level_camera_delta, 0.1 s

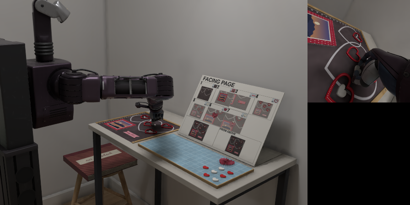R 7 551 1522, 0 100 2, 10 -2 99, 9, tips 15 24 90, 15 53 92, 5 38 54, -9 35 48, -18 35 44. Base. Camera 564, 0 27 96, 100 -1 0

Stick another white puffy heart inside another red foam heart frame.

R494500520500500500491t500504498i501496498m500500500r500500500l500500500 B500500500
